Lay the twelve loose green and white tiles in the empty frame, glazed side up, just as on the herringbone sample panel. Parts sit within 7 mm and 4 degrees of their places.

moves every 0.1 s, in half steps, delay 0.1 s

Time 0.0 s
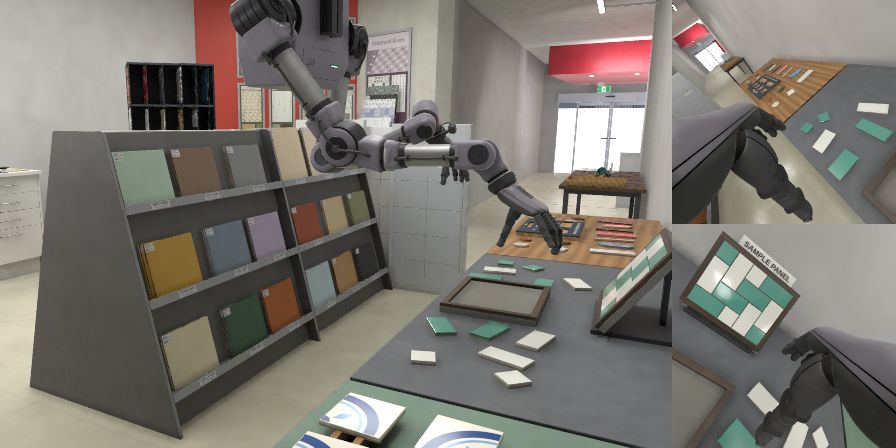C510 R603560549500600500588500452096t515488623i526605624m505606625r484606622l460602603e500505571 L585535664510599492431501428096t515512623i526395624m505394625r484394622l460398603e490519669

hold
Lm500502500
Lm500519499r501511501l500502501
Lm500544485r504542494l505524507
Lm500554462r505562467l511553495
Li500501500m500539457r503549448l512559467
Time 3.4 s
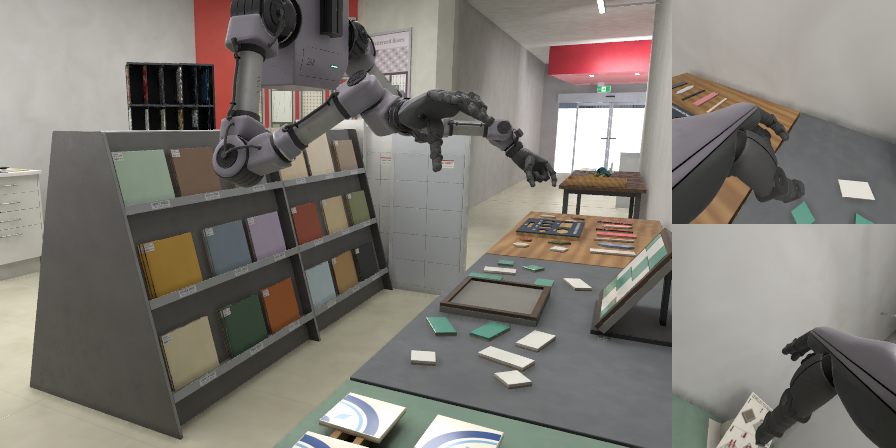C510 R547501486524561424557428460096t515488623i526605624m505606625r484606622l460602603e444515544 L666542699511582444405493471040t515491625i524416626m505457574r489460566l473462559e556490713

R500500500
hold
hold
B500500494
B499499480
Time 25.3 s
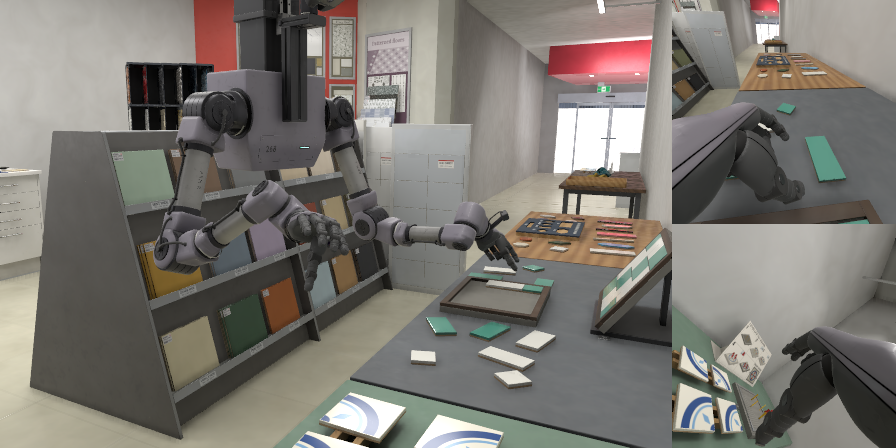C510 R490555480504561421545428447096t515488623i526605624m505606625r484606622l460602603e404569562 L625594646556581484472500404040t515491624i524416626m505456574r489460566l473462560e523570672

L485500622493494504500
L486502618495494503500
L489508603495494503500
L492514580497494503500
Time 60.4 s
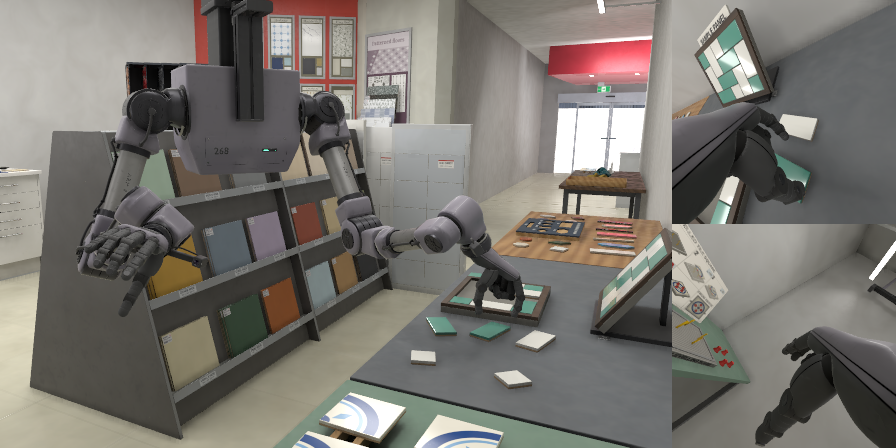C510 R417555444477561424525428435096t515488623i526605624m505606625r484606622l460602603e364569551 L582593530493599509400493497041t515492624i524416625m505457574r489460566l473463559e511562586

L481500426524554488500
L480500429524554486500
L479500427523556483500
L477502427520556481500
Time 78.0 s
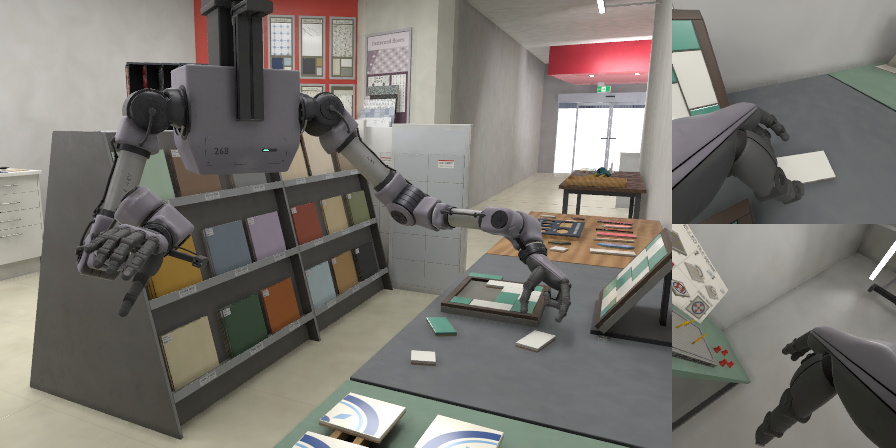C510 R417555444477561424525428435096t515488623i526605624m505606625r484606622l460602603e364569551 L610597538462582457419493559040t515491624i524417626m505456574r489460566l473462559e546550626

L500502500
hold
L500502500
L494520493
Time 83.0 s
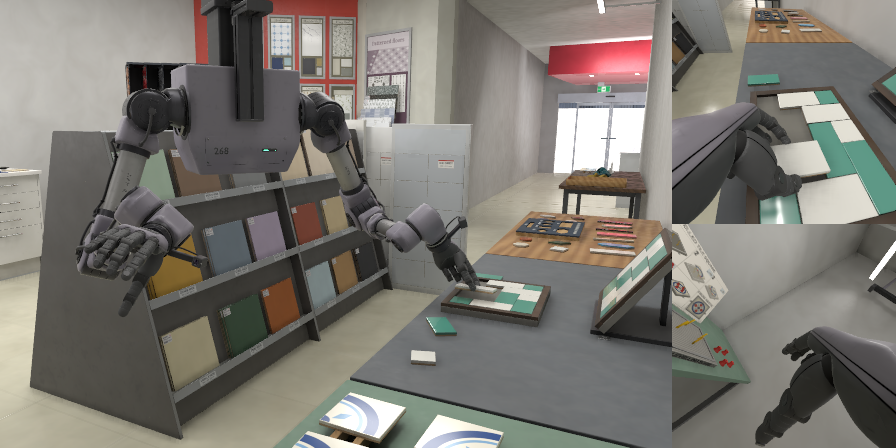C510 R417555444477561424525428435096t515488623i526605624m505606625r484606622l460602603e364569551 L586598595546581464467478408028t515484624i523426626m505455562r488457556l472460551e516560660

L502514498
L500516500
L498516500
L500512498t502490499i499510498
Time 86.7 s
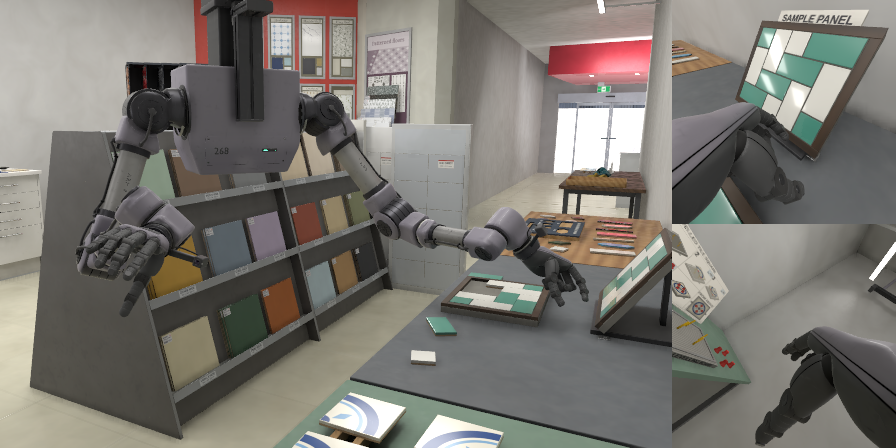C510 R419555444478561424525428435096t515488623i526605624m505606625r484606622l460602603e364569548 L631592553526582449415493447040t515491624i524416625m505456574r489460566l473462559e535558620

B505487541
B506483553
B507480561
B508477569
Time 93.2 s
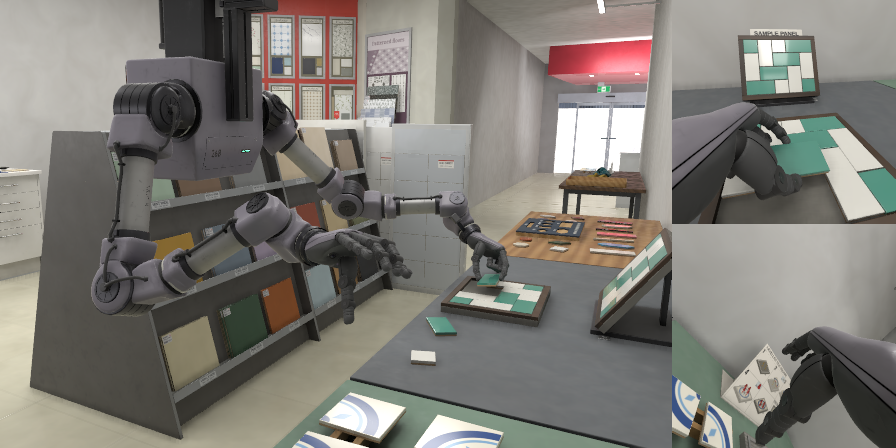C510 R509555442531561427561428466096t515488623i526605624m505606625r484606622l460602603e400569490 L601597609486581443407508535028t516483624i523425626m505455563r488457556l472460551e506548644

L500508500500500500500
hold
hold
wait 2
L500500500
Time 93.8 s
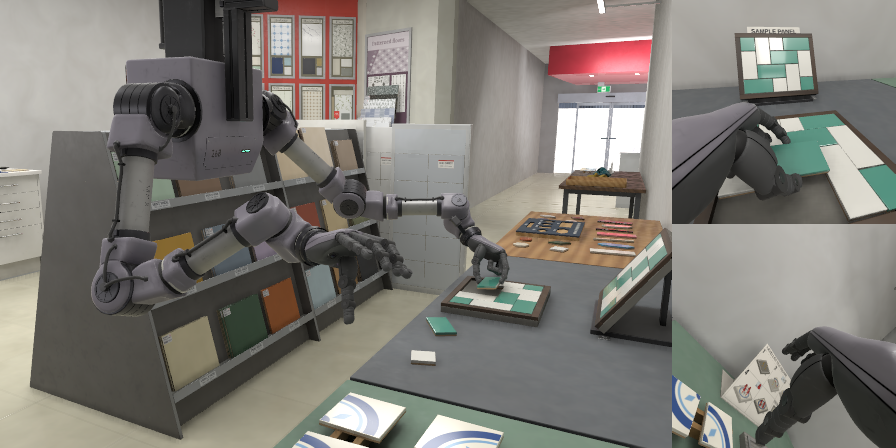C510 R509555442531561427561428466096t515488623i526605624m505606625r484606622l460602603e400569490 L601598609486581443407508535028t516483624i523425626m505455563r488457556l472459551e506548644

L500500498
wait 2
Lt501486498
hold
L502500500
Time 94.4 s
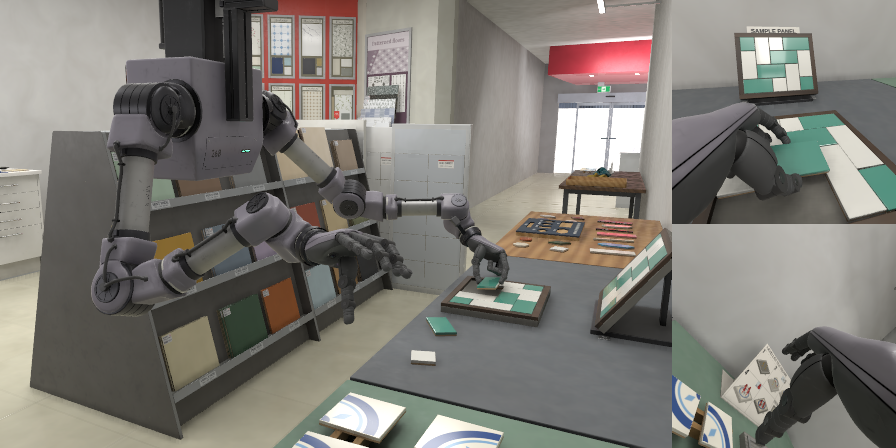C510 R509555442531561427561428466096t515488623i526605624m505606625r484606622l460602603e400569490 L601598609486581443407508535028t516483624i523425626m505455563r488457556l472459551e506548644

L502504500504500499500
L502508500
L500514500
L500516500
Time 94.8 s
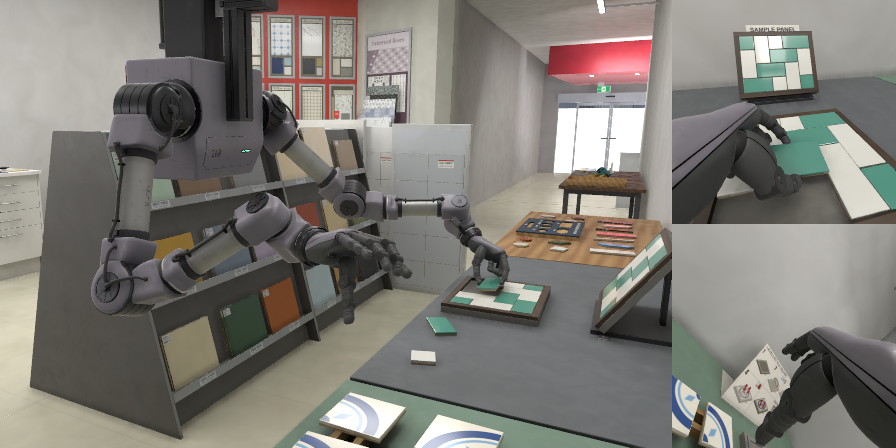C510 R509555442531561427561428466096t515488623i526605624m505606625r484606622l460602603e400569490 L601599608486582444407508535028t515483624i523425626m505455563r488457556l472459551e506548643

L500514500
L502508500t501492499i499508499
L504506499t500499500i500501500
Lt500501500i500499500
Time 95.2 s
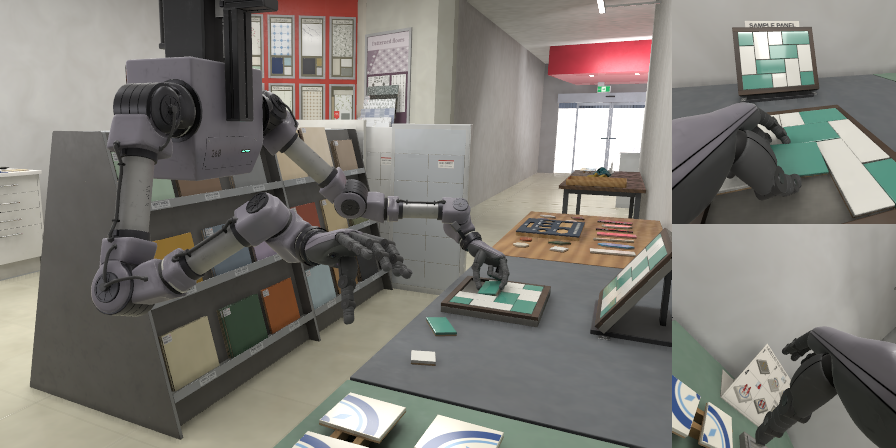C510 R509555442531561427561428466096t515488623i526605624m505606625r484606622l460602603e400569490 L602602608486582444407508535028t515483624i523425626m505455563r488457556l472459551e507547641

hold
Lt500501500i500499500
hold
Lt500504500i500495500m500500502r500501502l500501501
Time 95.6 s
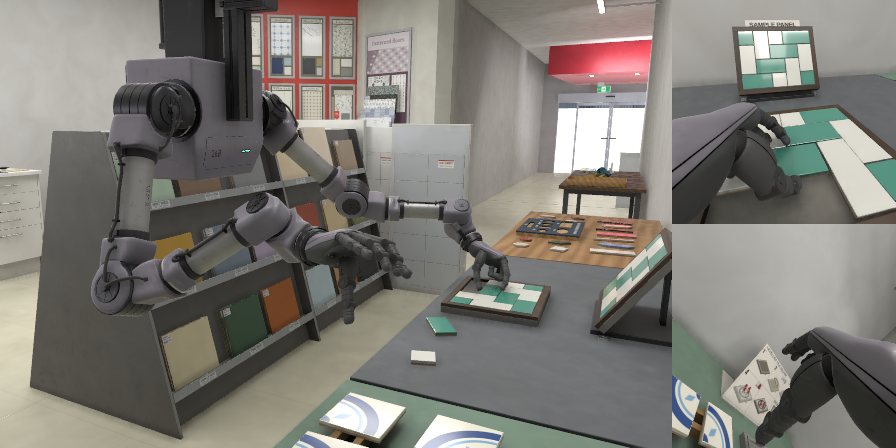C510 R509555442531561427561428466096t515488623i526605624m505606625r484606622l460602603e400569490 L602602608486582444407508535031t515485624i523423626m505455563r488457556l472459551e508547641

Lt500507500i501493500m500501505r500501505l500501504
Lt500505500m500500506r500503506l500501504
Lm500500506r500502506l500501505
L500496500m500500505r500501505l500501504
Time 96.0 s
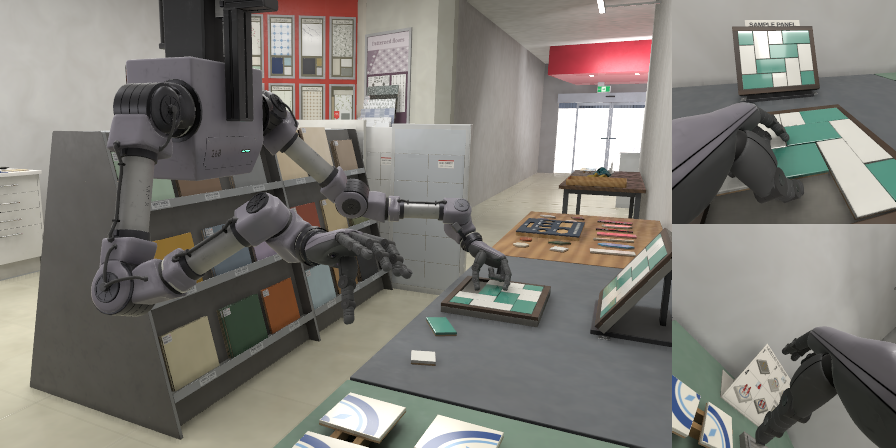C510 R509555442531561427561428466096t515488623i526605624m505606625r484606622l460602603e400569490 L602602608486582444407508535039t515491624i524417626m505456570r489460562l473461556e508547641

L498484498502498498500i500499500m500501504l500501504
L490472494502496500500m500501503r500500502l500501502
L475462487500490502500
L454462478501482504500
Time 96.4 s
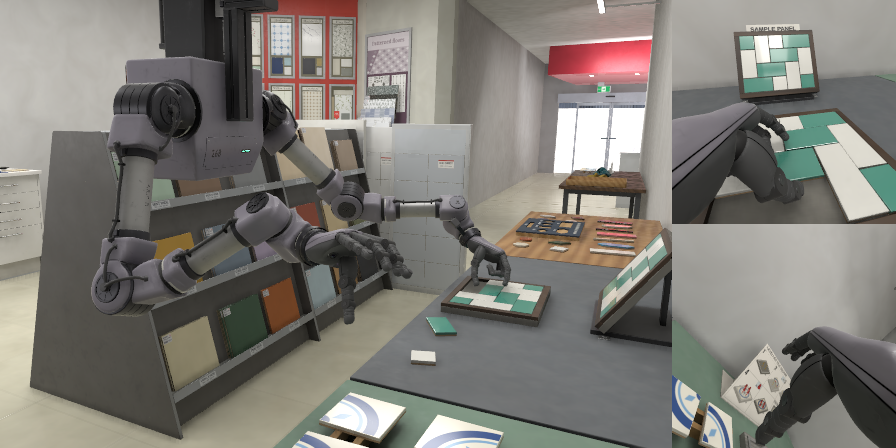C510 R509555442531561427561428466096t515488623i526605624m505606625r484606622l460602603e400569490 L600596607488583445405507531040t515491624i524416626m505457574r489460566l473462559e501552645

L429474467502474508500
L408486455500466510500
L398496447499462513500
L396500448499462513500
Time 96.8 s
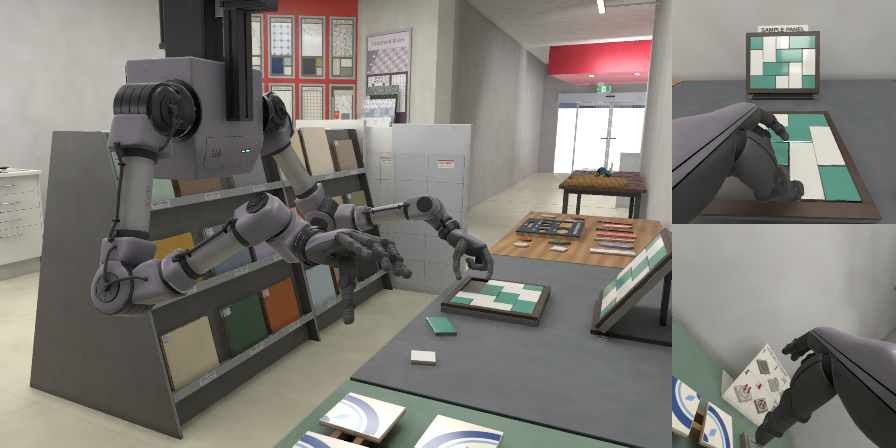C510 R509555442531561427561428466096t515488623i526605624m505606625r484606622l460602603e400569490 L582593598496583444400500508040t515491624i524416626m505457574r489460566l473462559e480565646

L410502455498466511500
L431502467498472509500
L456500477499482506500
L476500487499490504500
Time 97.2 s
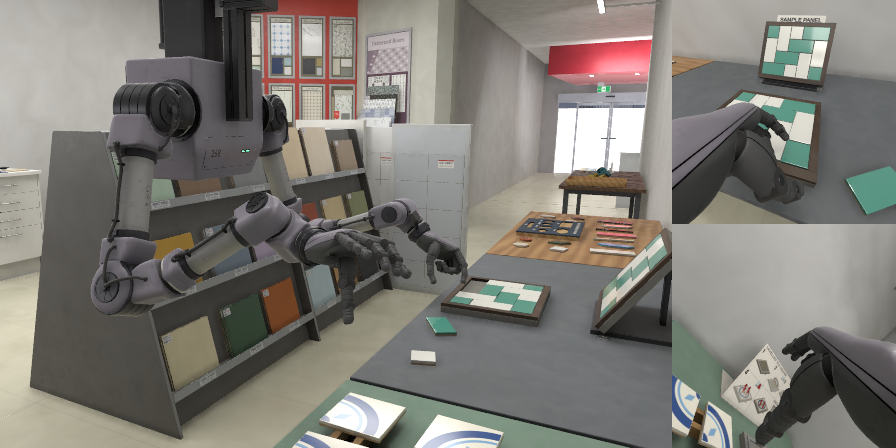C510 R509555442531561427561428466096t515488623i526605624m505606625r484606622l460602603e400569490 L566592591503582443401494487040t515491624i524416626m505457574r489460566l473462559e463572636

L490502494
hold
L500500500
hold
B500498499
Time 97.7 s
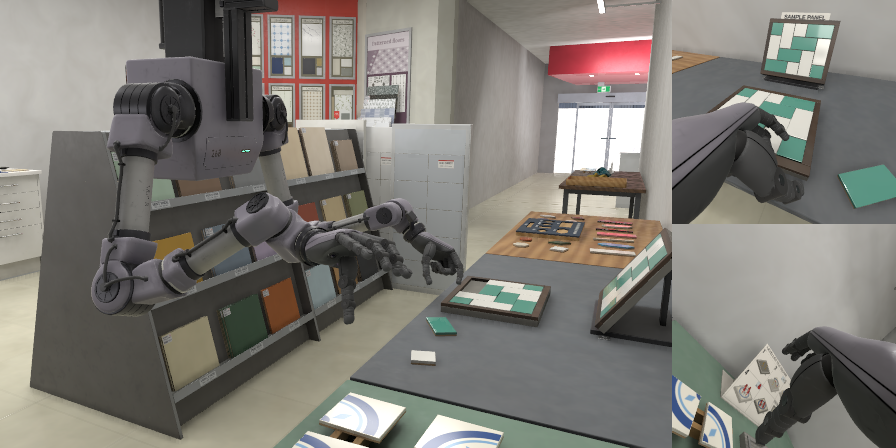C510 R509555442531561427561428466096t515488623i526605624m505606625r484606622l460602603e400569490 L565593590503582443401493485040t515491624i524416626m505457574r489460566l473462559e462573635

B500489495
B500476488
B499462481
B498451476
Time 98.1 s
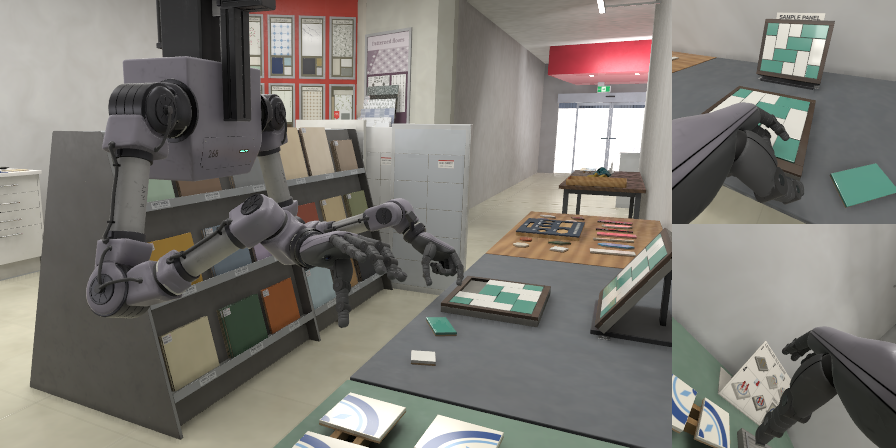C510 R503555434529561426560428464096t515488623i526605624m505606625r484606622l460602603e393569482 L563592581502582443401493488040t515491624i524416626m505457574r489460566l473462559e460572625

B498444473
B498439472
B498439471
B498443473
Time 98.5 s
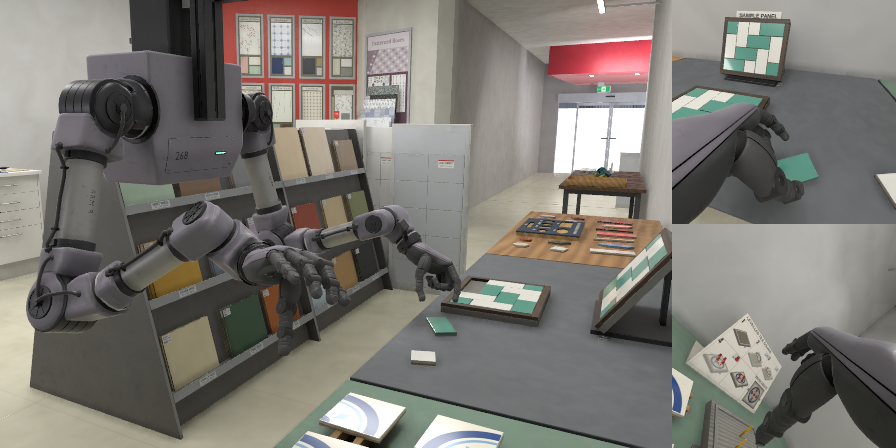C510 R481555405523561424557428460096t515488623i526605624m505606625r484606622l460602603e375569461 L552593546497582443400493496040t515491624i524416626m505457574r489460566l473462559e453572598

B499452476
B499463482
B500476488
B500490495
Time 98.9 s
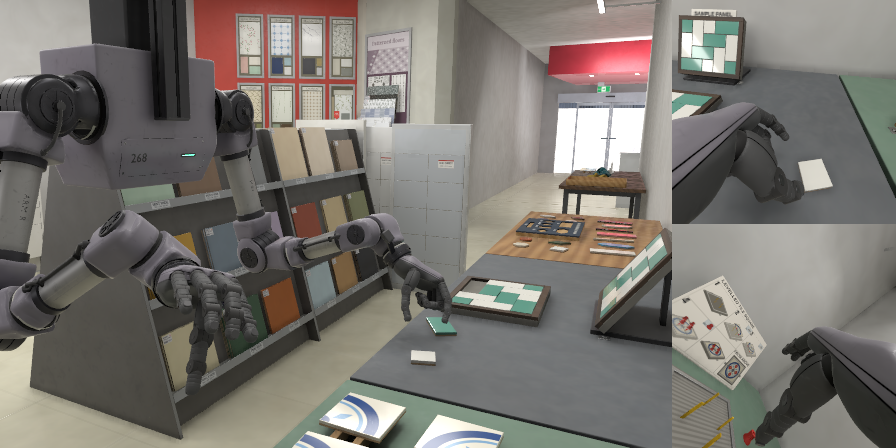C510 R461555382518561423554428456096t515488623i526605624m505606625r484606622l460602603e361569448 L541593518493582443400493502040t515491624i524416626m505457574r489460566l473462559e448573580

hold
hold
hold
hold
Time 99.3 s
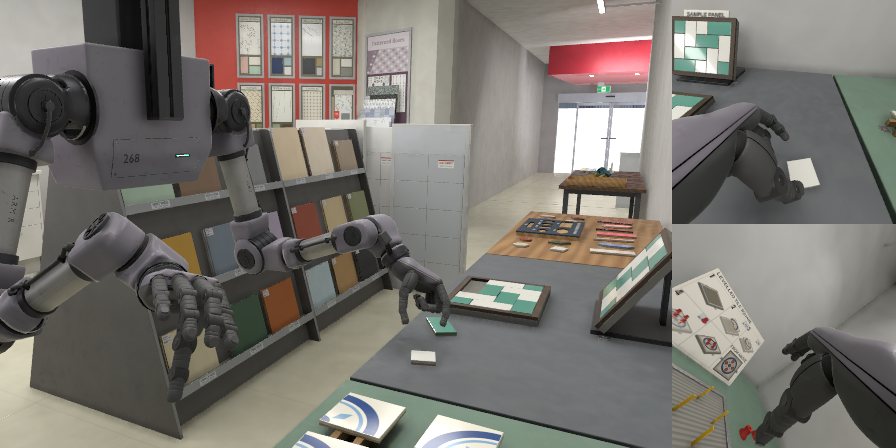C510 R460555382518561423554428456096t515488623i526605624m505606625r484606622l460602603e361569448 L541593518493582443400493503040t515491624i524416626m505457574r489460566l473462559e448572580

hold
hold
L499516494
L499534488
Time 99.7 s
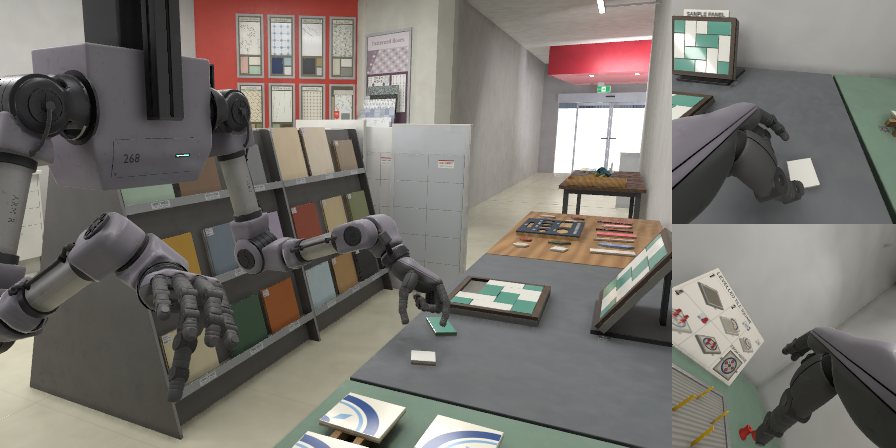C510 R460555382518561423554428456096t515488623i526605624m505606625r484606622l460602603e361569448 L541593517493582443400493503040t515491624i524416626m505457574r489460566l473462559e447573579

L498548482
L498550480t501499500i500501500
L496546482
L496538484500500500500t501495500i500505500m500500499r500500499
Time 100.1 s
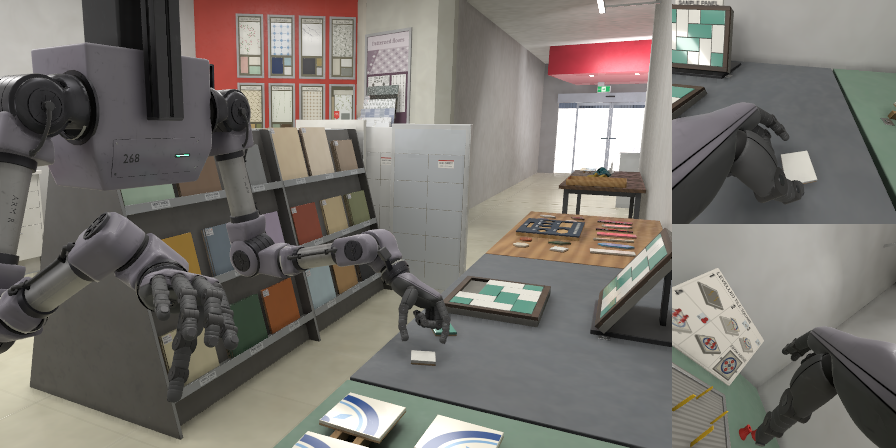C510 R460555382518561423554428456096t515488623i526605624m505606625r484606622l460602603e361569448 L540603513493582443400493503039t515491624i524416626m505457574r489460566l473462559e444573574

L499526488t500499500i500501500m500499500r500500501
L500514492t500497500i500503500
L499508496t499497500i499505500m500500501
L498506498
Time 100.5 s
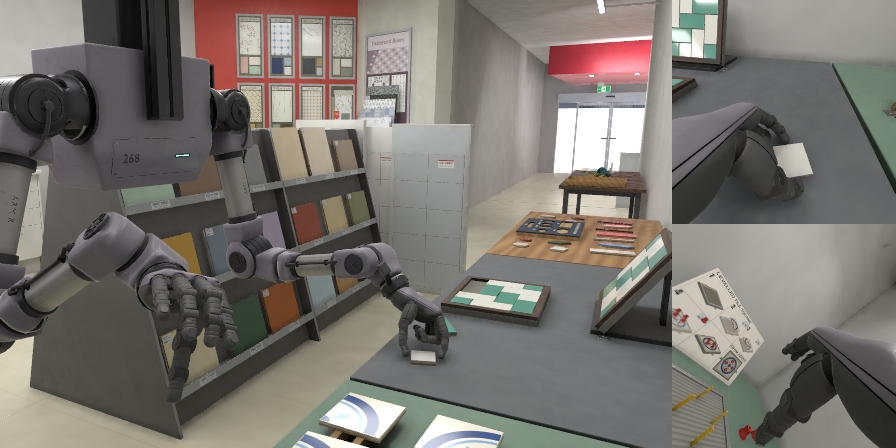C510 R460555382518561423554428456096t515488623i526605624m505606625r484606622l460602603e361569448 L540608511493582443400493503035t515488624i523420626m505456574r489460567l473462559e444574572

Lt500497500i500505500r500500499
Lt500496500i500506500
hold
Lt500499500i500502499
Lt500494500i499506499m500500498r500500499
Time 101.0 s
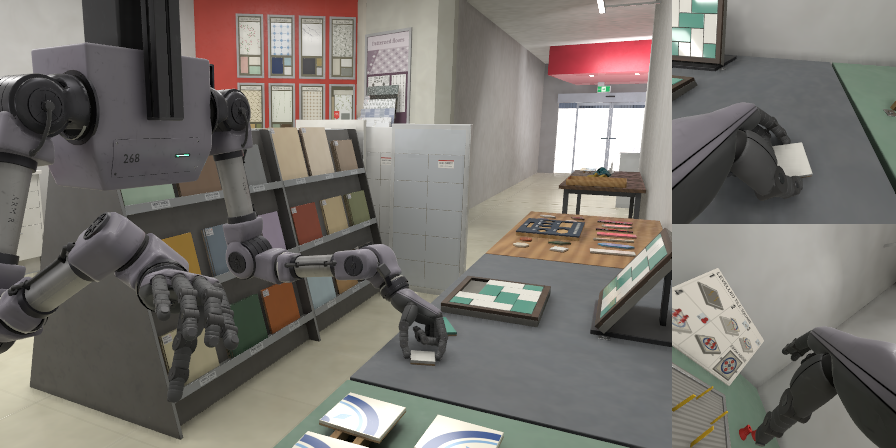C510 R460555382518561423554428456096t515488623i526605624m505606625r484606622l460602603e361569448 L540608511493582443400493503030t515486624i523425626m505456575r489460566l473462559e444574572

Lt500489499i499511498m500500497r500500497l500500497
L500500500t500487498i499513497m500500497
L502490502t500487498m500500497r500500497
L506474507500496502500t500485498i499513497m500500497r500500497l500500498
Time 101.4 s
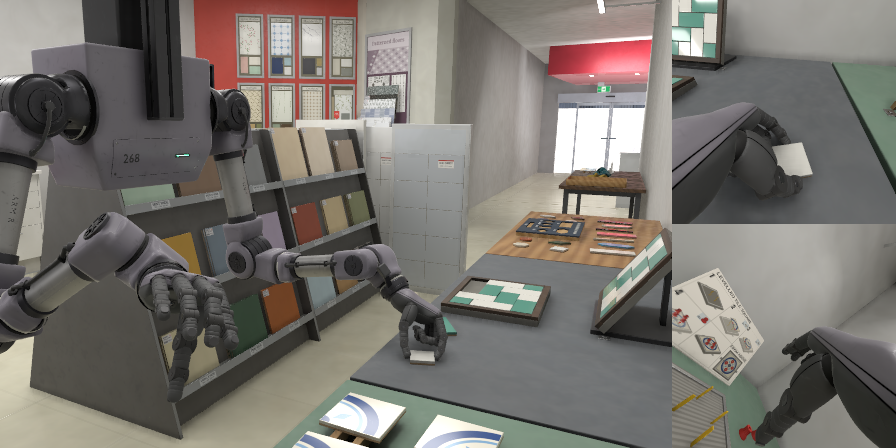C510 R460555382518561423554428456096t515488623i526605624m505606625r484606622l460602603e361569448 L540608511492582443400493503028t515485624i523427625m505456572r489460563l473462556e444574572

L514454524500490502500t502486498m500500497l500500498
L520444543500484502500m500500497r500500497l500500498
L530448567500476502500
L538458588501470504500t503486498m500500497r500499497l500499498
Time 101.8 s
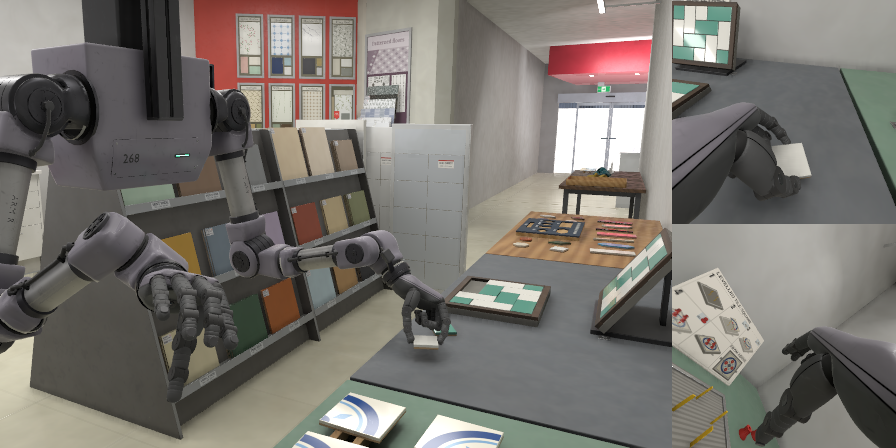C510 R460555381518561423554428456096t515488623i526605624m505606625r484606622l460602603e361569448 L543598518497582443401491494028t514484624i523427625m505456568r489460559l473462554e447573579

L545476598501466504500
L548490602499462504500t503486498m500500497r500499498l500499498
L547498606499460504500
L548500610499460504500
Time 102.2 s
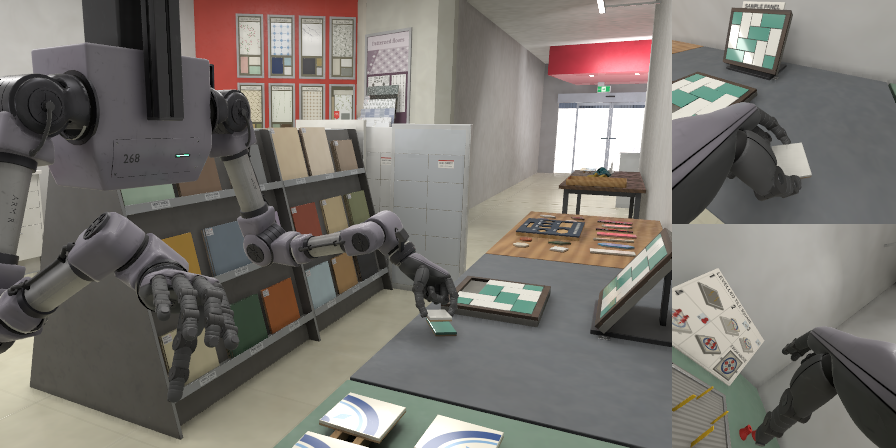C510 R460555382518561423554428456096t515488623i526605624m505606625r484606622l460602603e360569448 L554594539509582443406488468028t514484624i523427625m505456564r488459557l473461552e454567597

L550500610499460504500m500499499r500498499l500499499
L548500604499462504500
L549500606499460504500
L549500608499460504500
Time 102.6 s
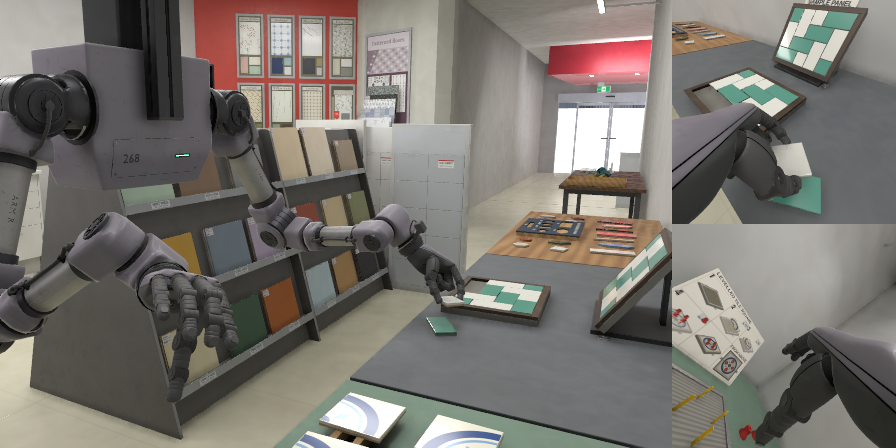C510 R460555382518561423554428456096t515488623i526605624m505606625r484606622l460602603e361569448 L565594563522582447420484442028t514484624i523427625m505455563r488457556l472460551e460559611

L546500604499460504500
L549500606498460502500
L549500606498460502500
L547500600497462503500
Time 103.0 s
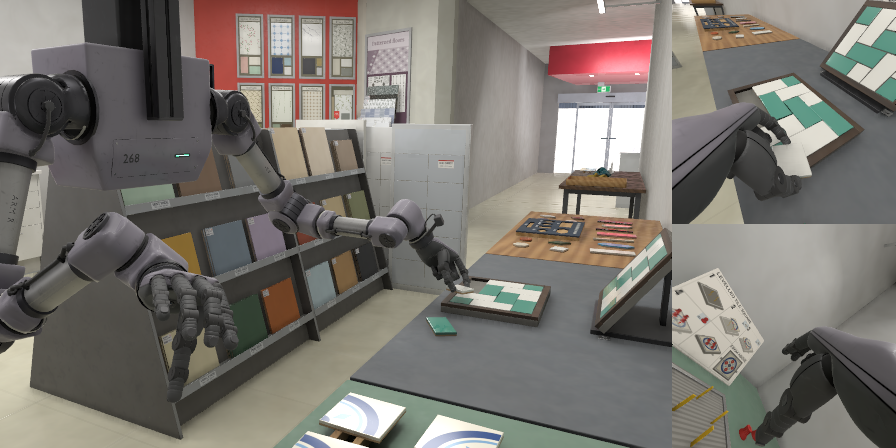C510 R460555382518561423554428456096t515488623i526605624m505606625r484606622l460602603e361569448 L576594587535582454441481421028t514484624i523427625m505455563r488457555l472460551e467551618

L543500589497466503500
L535502574498470502500
L525510554500478502500
L516516535500486500500
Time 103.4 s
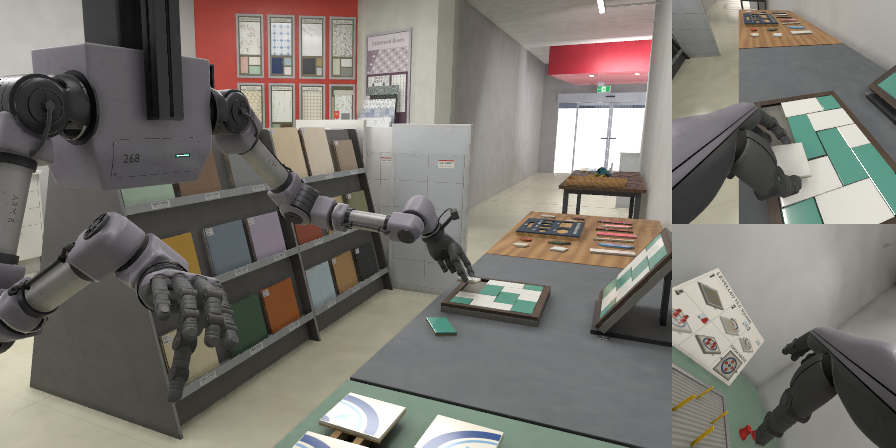C510 R460555382518561423554428456096t515488623i526605624m505606625r484606622l460602603e361569448 L585594605543581461462477410028t514484624i523427625m505455563r488457555l472460551e473548617

L508518517
L501516506
L500508500
hold
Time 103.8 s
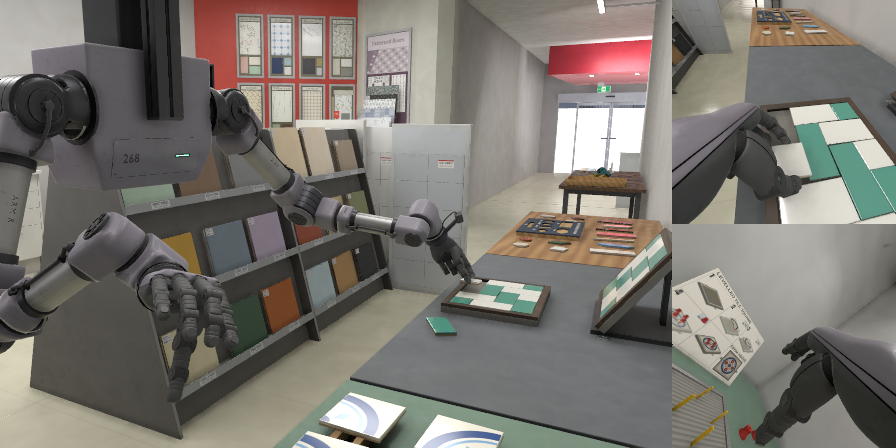C510 R460555382518561423554428456096t515488623i526605624m505606625r484606622l460602603e361569448 L586598609545581463466477409028t514484624i523427625m505455563r488457555l472460551e474549615

hold
hold
L500506498498496500500
L501510496
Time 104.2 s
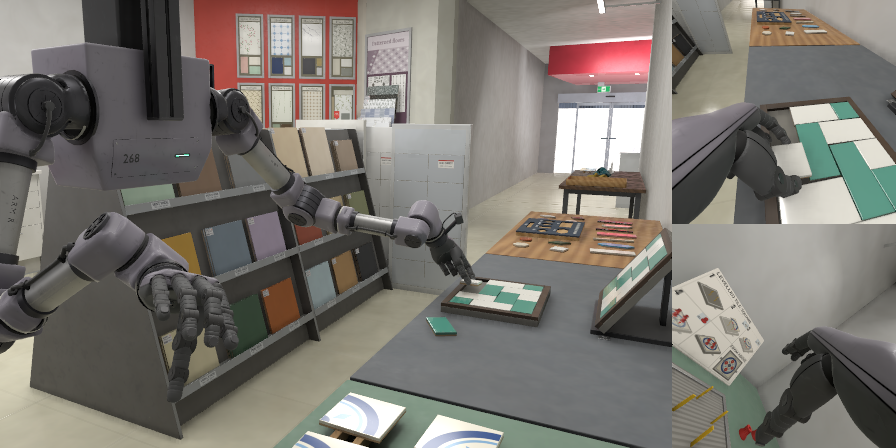C510 R460555382518561423554428456096t515488623i526605624m505606625r484606622l460602603e361569448 L586598609545581463467477408028t514484624i523427625m505455563r488457555l472460551e474549614

L501508496498498500500
L500506498t504486498
L498508500
L498512500
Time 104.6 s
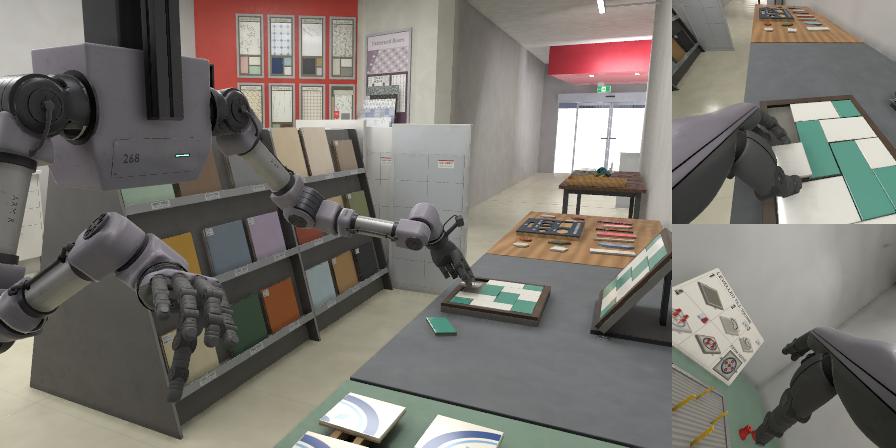C510 R460555382518561423554428456096t515488623i526605624m505606625r484606622l460602603e361569448 L586600608546581463468476408028t516485624i523427625m505455563r488457555l472460551e474550613

L500514498
L500510498t501489499i499510499
L500506498t500496500i499503500
Lt500501500i500500499
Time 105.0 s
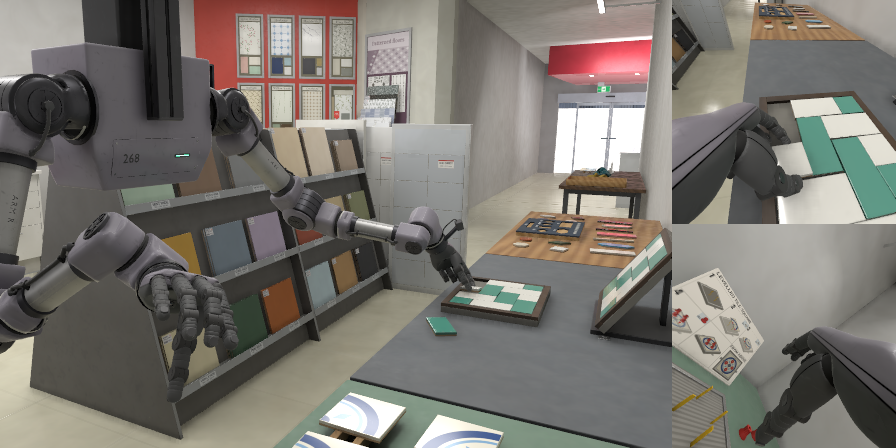C510 R460555382518561423554428456096t515488623i526605624m505606625r484606622l460602603e361569448 L586602608546581463468476408029t516485624i523426626m505455563r488457555l472460551e474551612

Li500500499
Lt500501500
L500500500t500501500i500499500
Lt500503500i500497500
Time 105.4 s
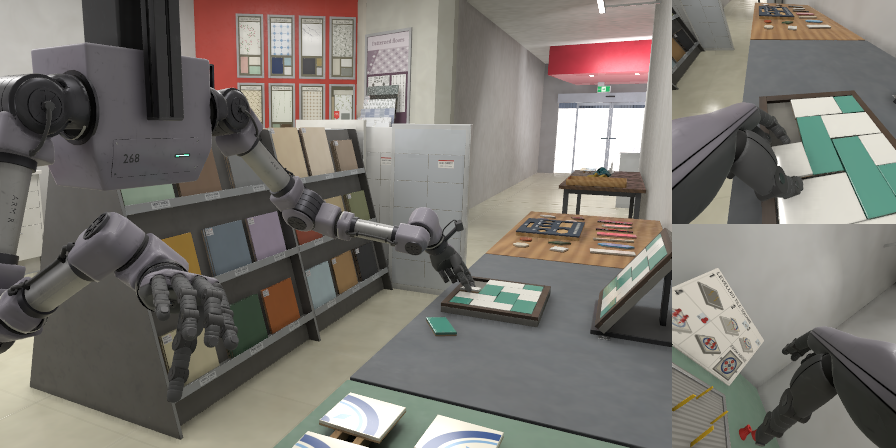C510 R460555382518561423554428456096t515488623i526605624m505606625r484606622l460602603e361569448 L586602608546581463468476408031t516487624i523425625m505455563r488457555l472460551e474551611

Lt500506500i501492501m500501503r500501503l500501502
Lt500505500i501492501m500501507r500503506l500502505
Lt500502500m500502507r500503507l500502506
L500500500i500496500m500500506r500501506l500501505
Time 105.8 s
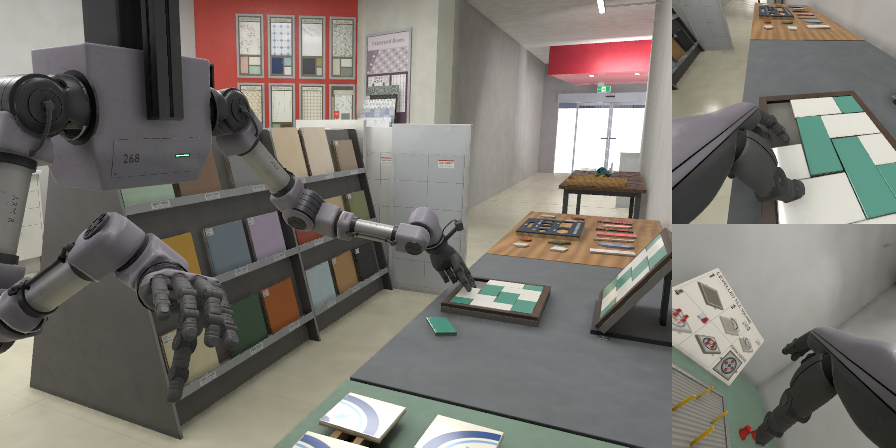C510 R460555382518561423554428456096t515488623i526605624m505606625r484606622l460602603e361569448 L586602608546581463468476408039t516492625i524419626m505457569r489460561l473462555e474551611

L500490498500500502500i500496500m500500504r500500504l500500504
L497478497501502504500m500499503r500500503
L495466489504506507500i500499500
L493460477507512513500i500501500
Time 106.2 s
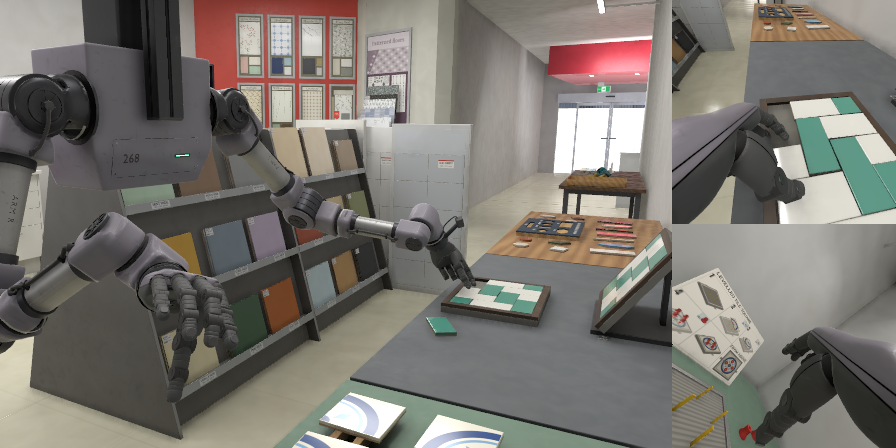C510 R460555382518561423554428456096t515488623i526605624m505606625r484606622l460602603e361569448 L585598607543583463467477409041t516491624i524415626m505456574r489460566l473462559e474549613

L487466462513520520500
L482478449520528526500
L477490435525534529500
L474496430529538530500
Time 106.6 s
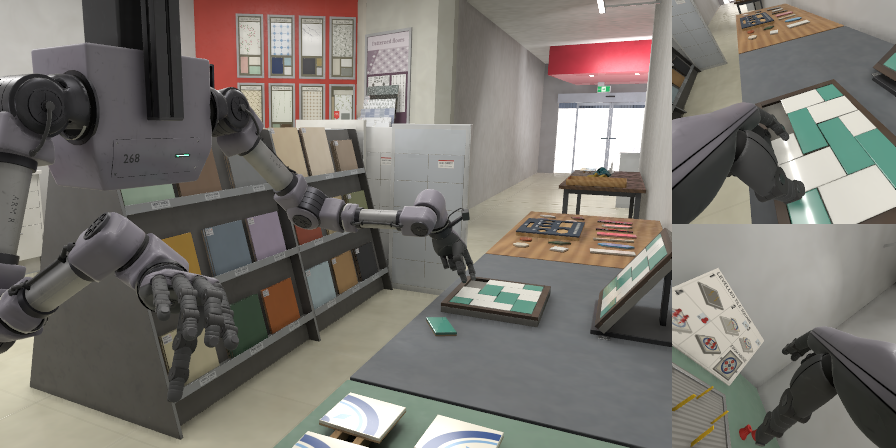C510 R460555382518561423554428456096t515488623i526605624m505606625r484606622l460602603e361569448 L581593597521593470453482413040t516491624i524416626m505456574r489460566l473462559e478551607

L473496426531540530500
L472496424535540527500
L472498424536538525500
L471500425538538522500
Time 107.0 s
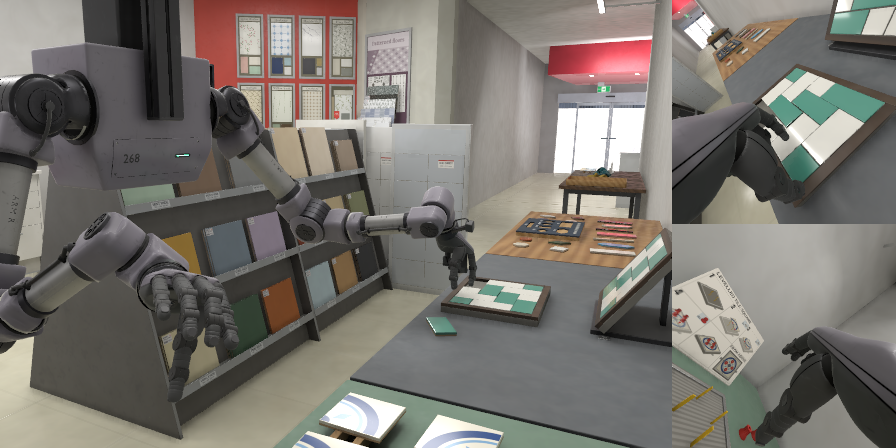C510 R460555382518561423554428456096t515488623i526605624m505606625r484606622l460602603e361569448 L574593581495600493432491427040t516491624i524416626m505456574r489460566l473462559e481557588

L470500421540540522500
L468502421541540519500
L468502421542540515500
L466502424541538511500
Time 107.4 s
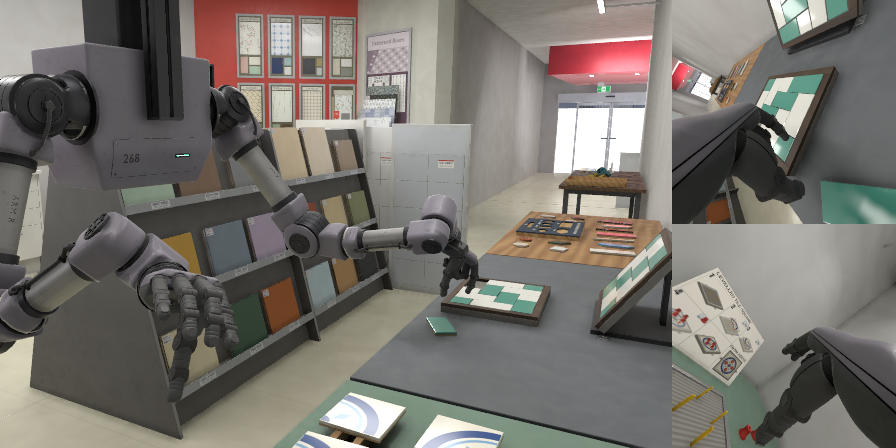C510 R460555382518561423554428456096t515488623i526605624m505606625r484606622l460602603e361569448 L567592566484595526414500449040t516491624i524416626m505456574r489460566l473462559e477561567

L464504424543538507500
L465506426542538505500
L469514437536532504500
L474522450529526502500
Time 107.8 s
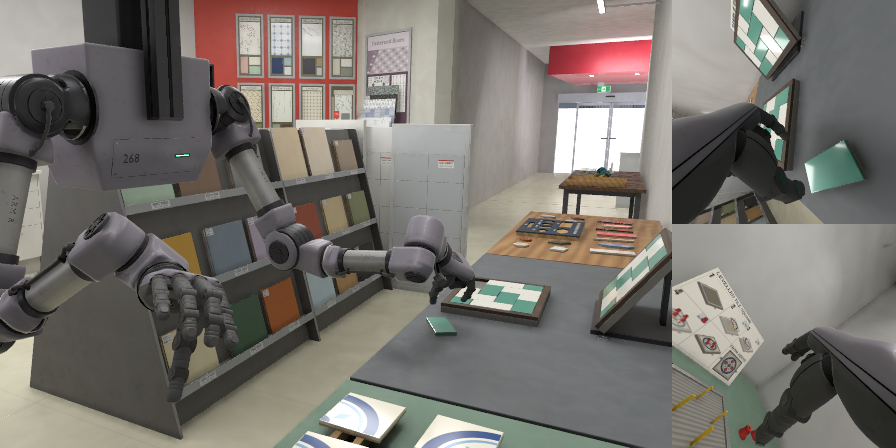C510 R459555381518561423554428456096t515488623i526605624m505606625r484606622l460602603e361569448 L560593551491582557404507475040t516491624i524416626m505456574r489460566l473462559e467564552

L482522467520518499500
L489518480512512499500
L496510491
L500504498
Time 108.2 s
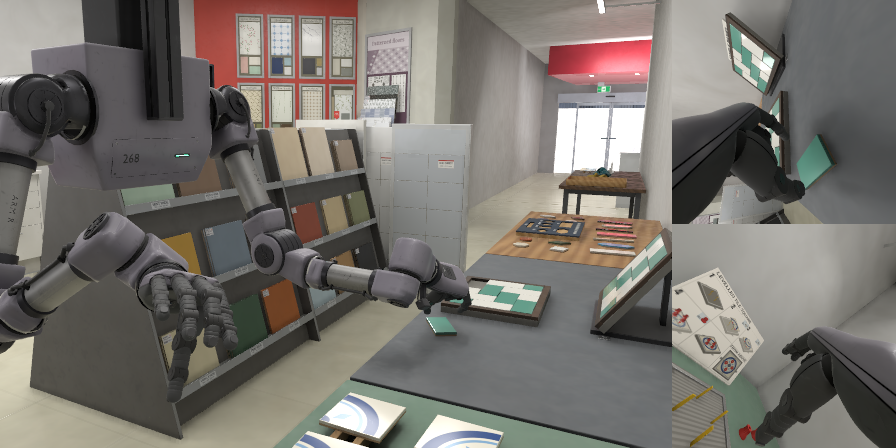C510 R460555382518561423554428456096t515488623i526605624m505606625r484606622l460602603e361569448 L557597546497575566402509485040t516491624i524416626m505456574r489460566l473462559e463565548

hold
hold
L501522512500500498500
L501542524i500501500
L498544527t500497500i500504500
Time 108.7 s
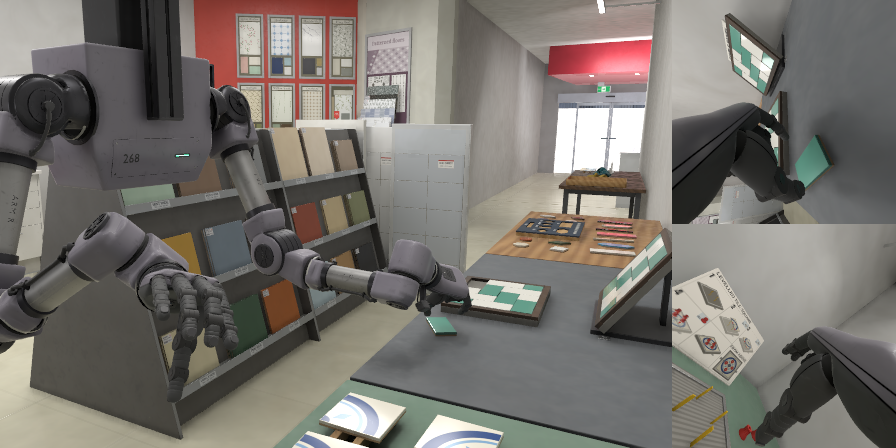C510 R460555381518561423554428456096t515488623i526605624m505606625r484606622l460602603e361569448 L557600548498575566402510485040t516491624i524416626m505456574r489460566l473462559e462566550

L499536523
L501526514
L500516510t500497500i500504500
L499508506t499501500i500501500
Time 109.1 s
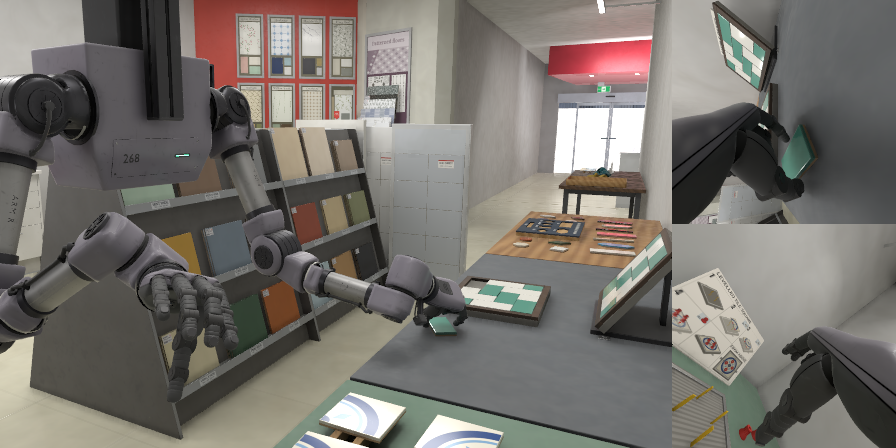C510 R460555382518561423554428456096t515488623i526605624m505606625r484606622l460602603e361569448 L557607552498575566402510485036t516489624i523420626m505456574r489460566l473462559e462567553

L499506504t500498500i500504500
Lt501496500i500506500
hold
Lt501495500i499506500
